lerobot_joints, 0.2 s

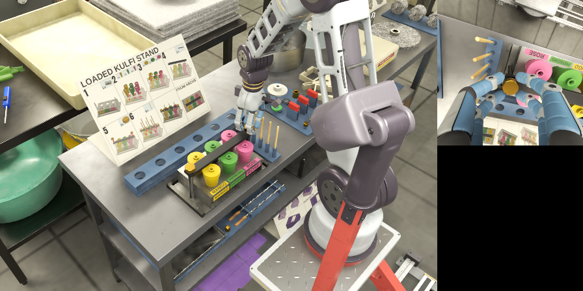R joints 17 22 125 1 33 -125, 645 -124 147, 0 1 -100, -30 95 1, 18, tips 19 -17 147, 18 17 146, -18 17 146, -18 -17 147. Torso joints 503. Camera 36 609 992, 51 -50 -70, -70 -72 0
{"j1.pos": 17.0, "j2.pos": 21.8, "j3.pos": 125.3, "j4.pos": 0.9, "j5.pos": 33.0, "j6.pos": -125.2, "grip.pos": 14, "thumb_x.pos": 18.9, "thumb_y.pos": -16.6, "thumb_z.pos": 146.6, "index_x.pos": 18.4, "index_y.pos": 17.4, "index_z.pos": 146.3, "middle_x.pos": -18.4, "middle_y.pos": 16.9, "middle_z.pos": 146.4, "ring_x.pos": -18.4, "ring_y.pos": -17.1, "ring_z.pos": 146.5, "t1.pos": 503.3}

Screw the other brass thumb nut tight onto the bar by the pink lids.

{"j1.pos": 16.8, "j2.pos": 21.8, "j3.pos": 125.3, "j4.pos": 0.6, "j5.pos": 32.9, "j6.pos": -153.9, "grip.pos": 8, "thumb_x.pos": 18.9, "thumb_y.pos": -11.5, "thumb_z.pos": 146.7, "index_x.pos": 18.4, "index_y.pos": 14.2, "index_z.pos": 146.2, "middle_x.pos": -18.4, "middle_y.pos": 12.4, "middle_z.pos": 146.4, "ring_x.pos": -18.4, "ring_y.pos": -12.2, "ring_z.pos": 146.5, "t1.pos": 503.3}
